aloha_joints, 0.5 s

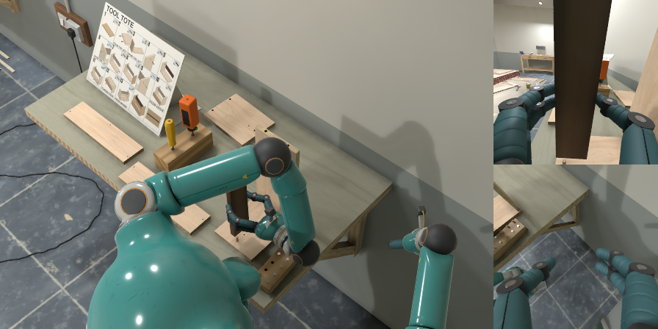R joints 77 47 -47 80 -90 76 -110, 586 -94 215, 22 49 -85, 91 -42 -1, 60, tips 0 -39 146, 12 38 147, -12 38 147. L joints 119 12 -140 102 -54 110 96, 294 258 189, -28 96 0, 96 28 2, 53, tips 0 35 145, 12 -35 146, -12 -35 146. Torso joints 486. Base. Camera -202 -713 1605, 31 58 -76, 86 -50 -3
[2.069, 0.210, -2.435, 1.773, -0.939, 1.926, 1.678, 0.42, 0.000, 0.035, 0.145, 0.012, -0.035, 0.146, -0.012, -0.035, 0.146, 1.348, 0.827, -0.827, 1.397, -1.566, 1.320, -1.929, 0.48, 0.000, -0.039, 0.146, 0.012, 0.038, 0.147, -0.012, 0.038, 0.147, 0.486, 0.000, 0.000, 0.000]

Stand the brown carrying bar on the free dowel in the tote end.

[2.042, 0.193, -2.442, 1.749, -0.941, 1.927, 1.680, 0.31, 0.000, -0.003, 0.130, 0.012, -0.003, 0.137, -0.012, -0.003, 0.137, 1.347, 0.827, -0.827, 1.397, -1.566, 1.319, -1.929, 0.48, 0.000, -0.039, 0.146, 0.012, 0.038, 0.147, -0.012, 0.038, 0.147, 0.486, 0.000, 0.000, 0.000]
